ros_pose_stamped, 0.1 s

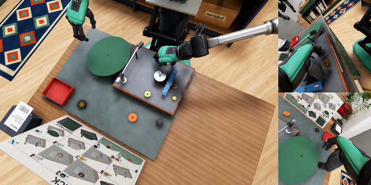R 442 -230 1050, 0 0 -100, 100 -8 0, 50, tips 15 14 124, 24 79 125, 6 79 125, -10 40 66, -22 39 60. L 380 93 914, 1 0 -100, -3 100 0, 43, tips 15 -17 124, 23 -76 125, 6 -73 125, -10 -41 61, -21 -39 56. Base. Camera 745 163 1588, -25 -18 -95, -40 92 -6
right_pose: {position: {x: 0.4416, y: -0.2304, z: 1.0499}, orientation: {x: 0.735, y: 0.678, z: 0.000, w: 0.003}}
right_gripper: {position: 0.0498}
right_thumb: {thumb_x: 0.0153, thumb_y: 0.0145, thumb_z: 0.1244}
right_index: {index_x: 0.0238, index_y: 0.0793, index_z: 0.1251}
right_middle: {middle_x: 0.0061, middle_y: 0.0792, middle_z: 0.1254}
right_ring: {ring_x: -0.0097, ring_y: 0.0402, ring_z: 0.0660}
right_little: {little_x: -0.0215, little_y: 0.0393, little_z: 0.0598}
left_pose: {position: {x: 0.3800, y: 0.0934, z: 0.9138}, orientation: {x: -0.014, y: 1.000, z: -0.001, w: 0.004}}
left_gripper: {position: 0.0428}
left_thumb: {thumb_x: 0.0152, thumb_y: -0.0165, thumb_z: 0.1240}
left_index: {index_x: 0.0232, index_y: -0.0762, index_z: 0.1251}
left_middle: {middle_x: 0.0064, middle_y: -0.0725, middle_z: 0.1253}
left_ring: {ring_x: -0.0096, ring_y: -0.0410, ring_z: 0.0609}
left_little: {little_x: -0.0213, little_y: -0.0390, little_z: 0.0557}
base: {forward: 0.0000, left: 0.0000, turn_left: 0.000}

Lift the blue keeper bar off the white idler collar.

right_pose: {position: {x: 0.4416, y: -0.2306, z: 1.0497}, orientation: {x: 0.735, y: 0.678, z: 0.000, w: 0.003}}
right_gripper: {position: 0.0499}
right_thumb: {thumb_x: 0.0154, thumb_y: 0.0141, thumb_z: 0.1244}
right_index: {index_x: 0.0238, index_y: 0.0795, index_z: 0.1251}
right_middle: {middle_x: 0.0061, middle_y: 0.0794, middle_z: 0.1254}
right_ring: {ring_x: -0.0098, ring_y: 0.0402, ring_z: 0.0661}
right_little: {little_x: -0.0213, little_y: 0.0393, little_z: 0.0599}
left_pose: {position: {x: 0.3802, y: 0.0934, z: 0.9334}, orientation: {x: -0.010, y: 1.000, z: -0.001, w: 0.003}}
left_gripper: {position: 0.0183}
left_thumb: {thumb_x: 0.0162, thumb_y: -0.0385, thumb_z: 0.1200}
left_index: {index_x: 0.0232, index_y: -0.0652, index_z: 0.1231}
left_middle: {middle_x: 0.0064, middle_y: -0.0635, middle_z: 0.1223}
left_ring: {ring_x: -0.0096, ring_y: -0.0400, ring_z: 0.0639}
left_little: {little_x: -0.0213, little_y: -0.0390, little_z: 0.0576}
base: {forward: 0.0000, left: -0.0001, turn_left: 0.000}
